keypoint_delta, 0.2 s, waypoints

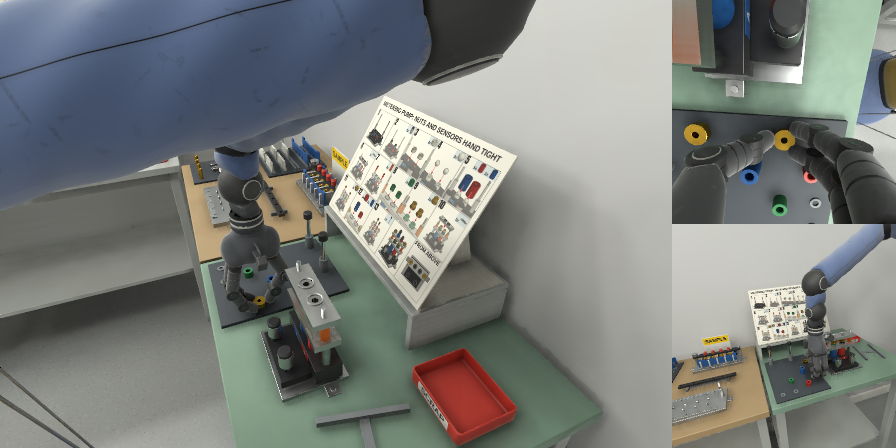R -170 553 607, -1 100 1, -92 0 -39, 16, tips 0 -23 176, 15 16 178, -15 16 178. Camera 1435, -1 53 85, 100 2 0

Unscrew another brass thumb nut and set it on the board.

R500500500504501501496501498t500498500i500502500m500502500
